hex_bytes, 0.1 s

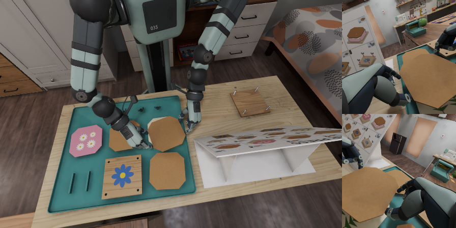R -109 552 223, 43 88 18, 37 0 -93, 30, tips 13 10 104, 13 69 105, 5 37 63, -9 34 55. L 27 551 278, -44 88 -17, -38 0 93, 29, tips 12 -10 104, 12 -68 105, 5 -36 61, -9 -34 55. Base. Camera 619, -3 85 52, 100 4 0

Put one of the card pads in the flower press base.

8D47908727F280481BA0E80080080080080080080080080080080080073186C78E7F37FE818A5E800800800800800800800800800800800800800800800
